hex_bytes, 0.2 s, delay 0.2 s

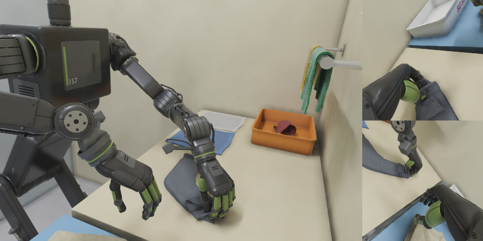R -80 365 457, 1 100 0, 100 -1 5, 34, tips 15 22 124, 21 71 125, 4 71 126, -12 72 121, -27 73 109. L 101 458 567, 0 100 -1, -54 0 84, 9, tips 14 -35 124, 21 -59 125, 4 -59 125, -13 -57 122, -28 -61 109. Base. Camera 1293, 2 34 94, 100 -5 0

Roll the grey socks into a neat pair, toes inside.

800800800800800800A42800800800800800800800800800800800800800800800800800800800800800FFF7F67F47FF80081E80180082B8017FD82F8027FF82E800800800800
